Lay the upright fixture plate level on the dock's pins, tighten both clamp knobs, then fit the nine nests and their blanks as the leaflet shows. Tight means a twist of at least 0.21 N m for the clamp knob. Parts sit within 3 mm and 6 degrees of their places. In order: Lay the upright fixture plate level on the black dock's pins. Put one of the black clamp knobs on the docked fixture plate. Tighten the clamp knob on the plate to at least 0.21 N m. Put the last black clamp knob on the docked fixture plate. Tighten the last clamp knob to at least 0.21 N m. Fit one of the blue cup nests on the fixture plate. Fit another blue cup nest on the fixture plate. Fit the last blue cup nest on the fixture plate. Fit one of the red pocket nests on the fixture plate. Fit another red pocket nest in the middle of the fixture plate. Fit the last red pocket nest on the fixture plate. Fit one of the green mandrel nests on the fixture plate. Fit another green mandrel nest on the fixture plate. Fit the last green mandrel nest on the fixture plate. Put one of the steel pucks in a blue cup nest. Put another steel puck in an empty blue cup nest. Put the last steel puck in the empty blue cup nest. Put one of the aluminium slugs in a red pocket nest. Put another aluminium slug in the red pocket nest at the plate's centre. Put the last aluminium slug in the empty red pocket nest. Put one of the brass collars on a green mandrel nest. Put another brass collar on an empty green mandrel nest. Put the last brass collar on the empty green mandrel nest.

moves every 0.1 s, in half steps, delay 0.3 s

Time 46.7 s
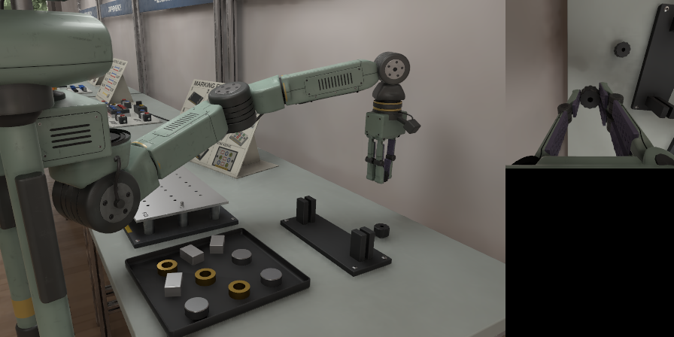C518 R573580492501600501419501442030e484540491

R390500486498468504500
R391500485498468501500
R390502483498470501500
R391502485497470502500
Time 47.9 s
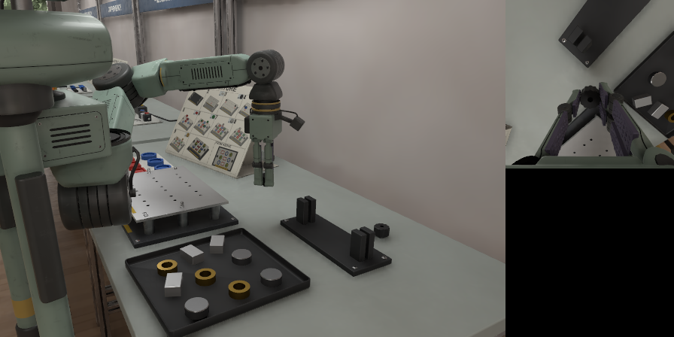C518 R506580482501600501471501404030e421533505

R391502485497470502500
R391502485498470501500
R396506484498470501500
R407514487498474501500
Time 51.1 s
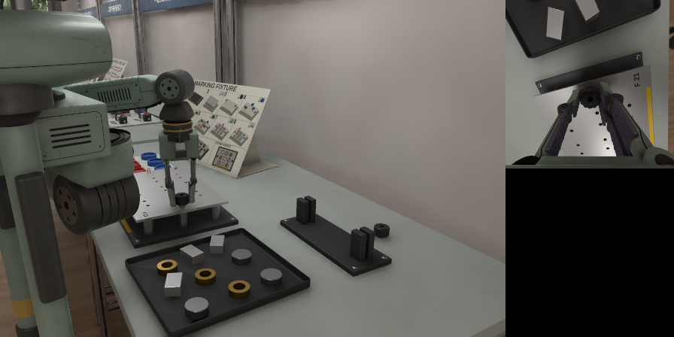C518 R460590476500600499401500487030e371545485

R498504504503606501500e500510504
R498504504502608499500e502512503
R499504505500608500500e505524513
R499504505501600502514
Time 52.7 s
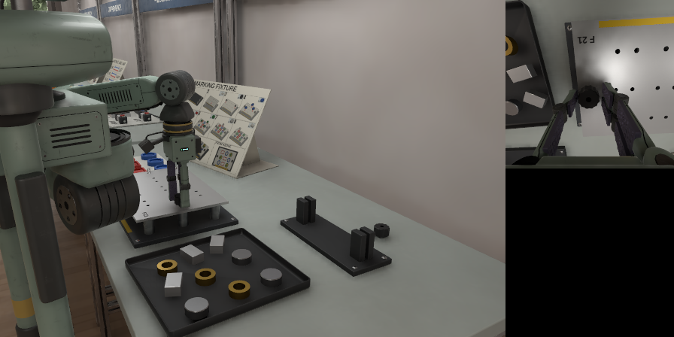C518 R460590477499600500448500585041e372547486

R500500500499392498500e497496495
R500500500499388498500e498510504
R500500500500390500500e499500498
R500500500500390500500e500494496
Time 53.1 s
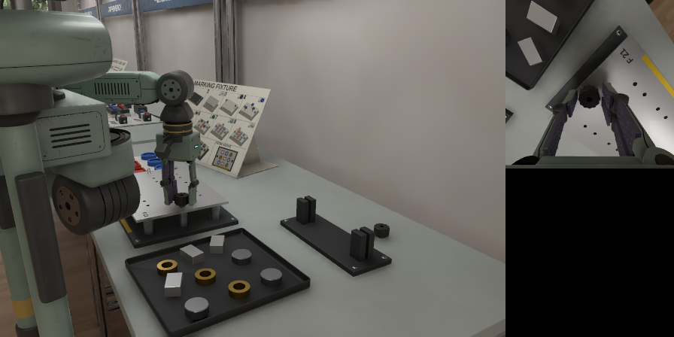C518 R460590477500600500402500521041e370534478

R500500500500390500500e499500498
R498500501500388500500e500502500
R500500500500390500500e500508504
R500500500500392500500e499504503
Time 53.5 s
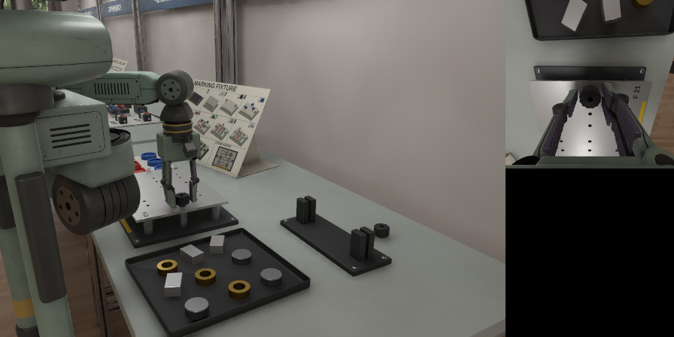C518 R460590477500600500418500443041e370534477

R500500500500392500500e499498498
R500500500500392500500e499498498
R500500500500390500500e500500500
R500500500500390500500e500496496
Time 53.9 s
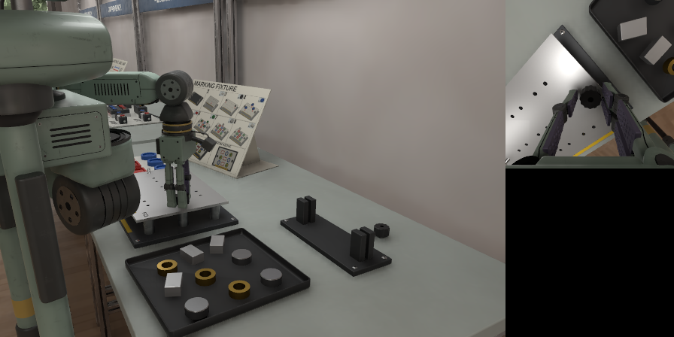C518 R460590477500600500486500401041e369535478

R500500500500390500500e500500500
R500500500500390500500e499504503
R500500500500392500500e499504503
R500500500500390500500e501502502
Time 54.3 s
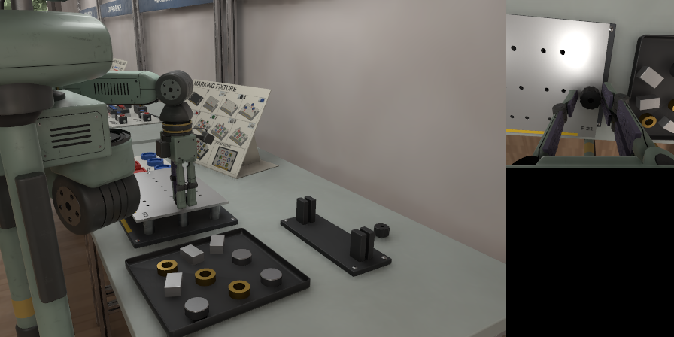C518 R460590477500600500563500422041e369534477

R500500500500390500500e501496497
R500500500500390500500e500494496
R500500500500390500500e502498499
R500500500500390500500e500500500
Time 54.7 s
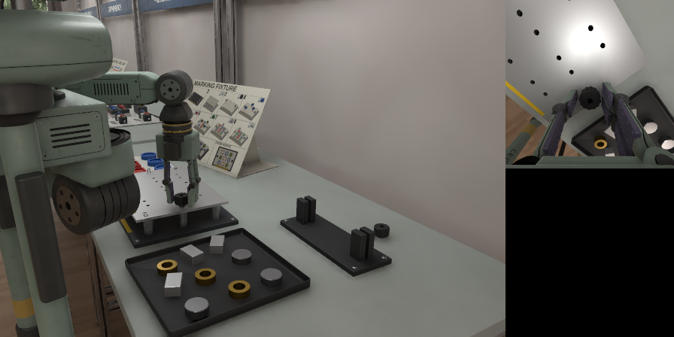C518 R460590477500600500600500492041e369535478

R500500500500392500500e501494497
R500500500500396500500e501494497
R500500500500436500500
R500500500500476500500e500500500
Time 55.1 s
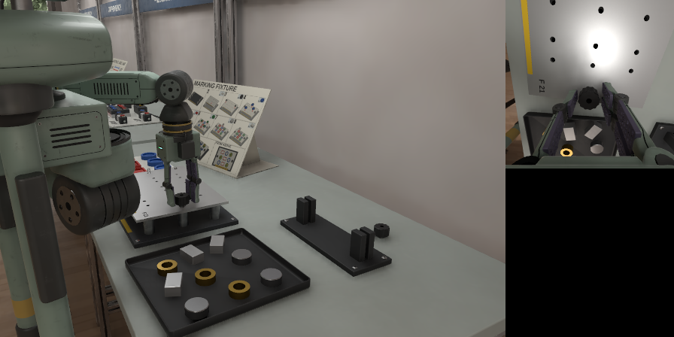C518 R460590477500600500574500567041e369534477

hold
R500500500500500500478
hold
hold
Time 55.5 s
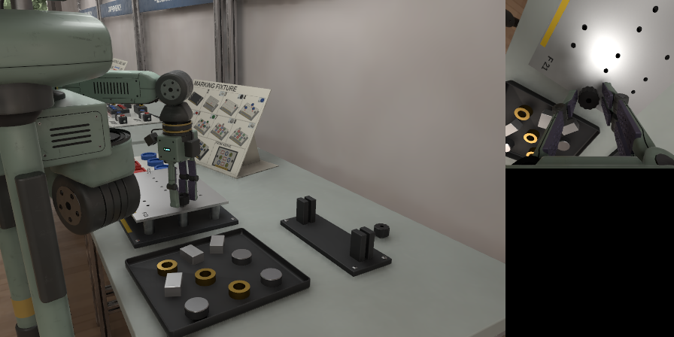C518 R460590477500600500542500591041e369533476

hold
hold
hold
hold
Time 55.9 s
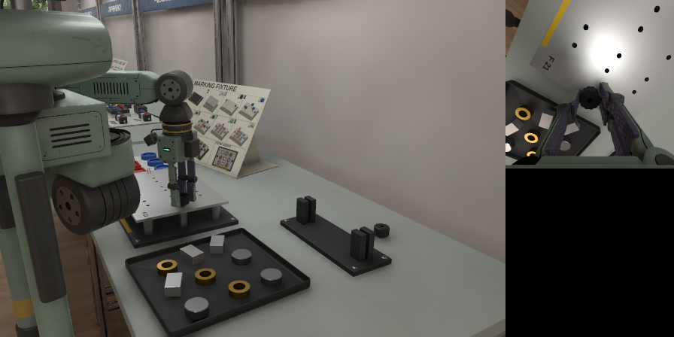C518 R459590477500600500542500591032e369533476

hold
hold
hold
R502500503500546500500
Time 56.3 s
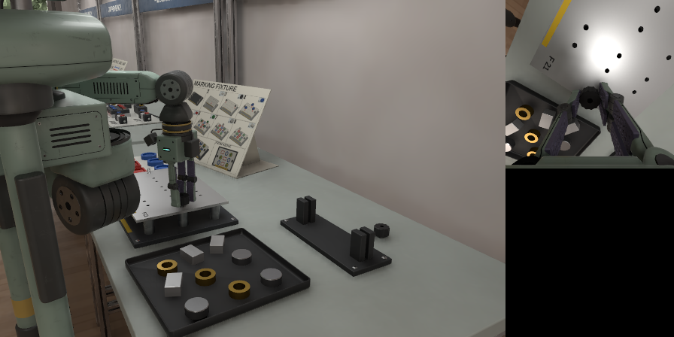C518 R459590477500600500542500591031e369533476

R502500503500592500500
R502500503502608499500e511574547
R501500502502610499500e510554533
R501500502500612500500e506528518
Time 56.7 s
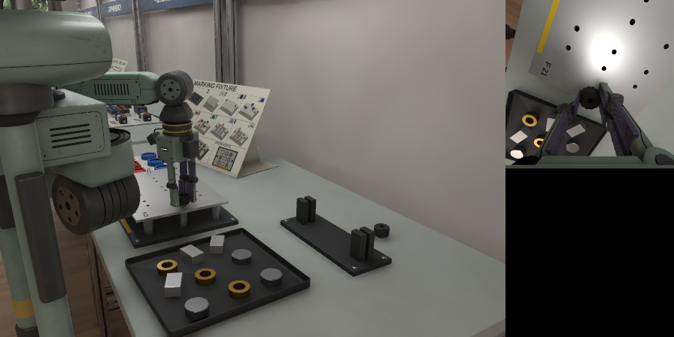C518 R459590477500600499562501579030e370535478

R501500502500610500500e501510506
R501500502500608500500e498502501
R501500502500610500500e499496498
R501500502500610500500e496502500
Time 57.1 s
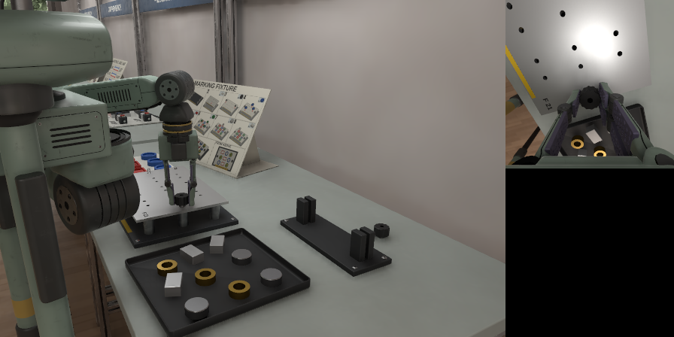C518 R460590477500600500600500509030e371546485

R501500502500610500500e497506502
R500500500500610500500e499498498
R498500501500610500500e498498497
R498500501500610500500e498506501
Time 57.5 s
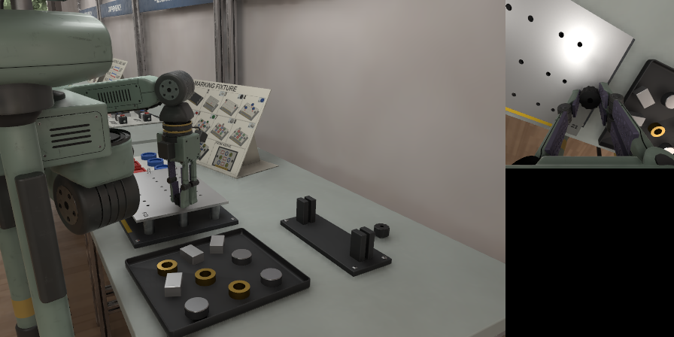C518 R460590477500600500575500434030e371546485

R498500501500612500500e501506502
R498500501500610500500e499498498
R498500501500610500500e501496497
R498500501501608502500e501500502
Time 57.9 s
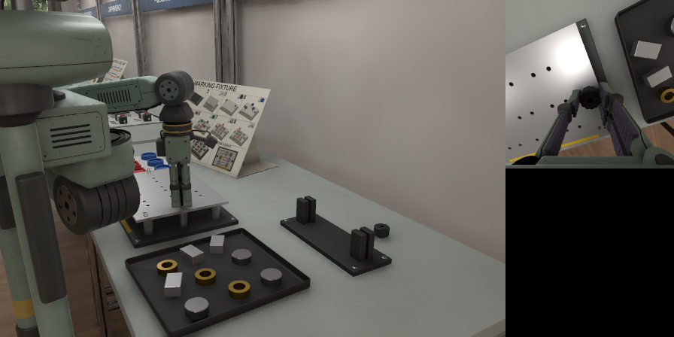C518 R460590477500600500503500400030e371546485

R499500503501610502500e502502503
R498500504501610502500e500498500
R498500504501610502500e499494498
R498500504501612502500e501500502
